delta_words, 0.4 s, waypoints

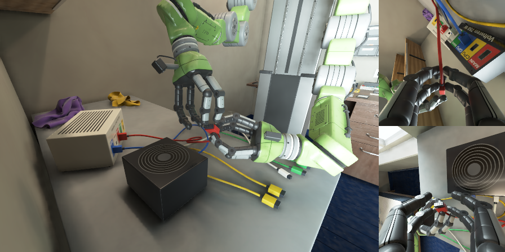R 25 148 358, 21 87 -44, -61 47 64, 37, tips 18 -26 146, 18 27 147, -18 26 146, -18 -26 147. L 61 192 376, -97 -11 21, -23 64 -73, 0, tips 18 8 147, 18 -8 147, -18 -10 143, -18 12 144. Base. Camera 325, -1 41 91, 100 2 0

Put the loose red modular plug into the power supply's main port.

R left 21 up 4 near 8 tipnear 10 ccw 14 tipleft 13 close 1t500500500i500499500r500500500 L right 0t500500500i500500500m500516493r500483492 B500500500
